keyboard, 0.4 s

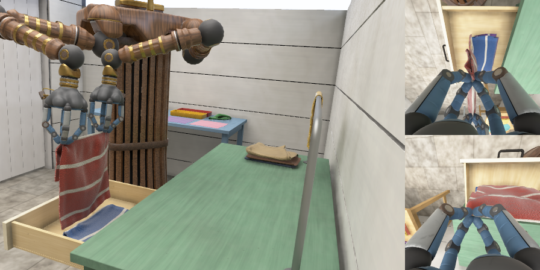R -455 289 1059, -6 99 -16, 90 12 42, 8, tips 0 -14 176, 14 0 176, -2 14 175, -9 0 174. L -380 289 1271, -6 98 -16, 90 12 42, 11, tips 0 18 176, 13 -2 174, 1 -13 176, -11 2 174. Base. Camera 1343, 2 22 98, 100 -7 0

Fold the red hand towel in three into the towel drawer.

R> d14 f24 s10 x7 L> d14 f24 s9 x11
